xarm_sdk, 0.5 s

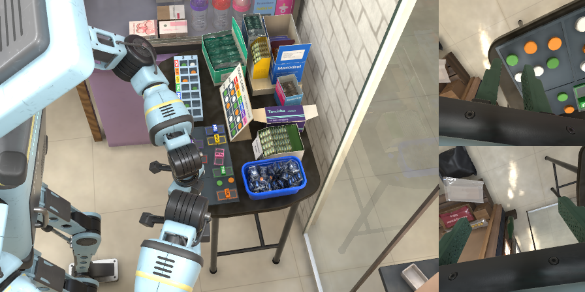R 400 -164 949, 0 0 -100, 0 100 0, 110. L 397 64 747, 1 0 -100, 53 85 0, 26. Base. Camera 415 -580 2066, 5 52 -85, 100 -6 2
right.set_servo_cartesian([399.9, -163.9, 949.5, 180.0, 0.0, 180.0])
right.set_gripper_position(850)
left.set_servo_cartesian([396.9, 64.2, 747.4, 179.8, 0.3, 148.1])
left.set_gripper_position(202)
base.move(0.0, 0.0, 0.0)

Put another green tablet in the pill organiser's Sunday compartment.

right.set_servo_cartesian([399.8, -163.9, 949.4, 180.0, 0.0, 180.0])
left.set_servo_cartesian([396.8, 64.9, 721.8, 179.9, 0.4, 148.1])
base.move(-0.1, 0.1, 0.0)
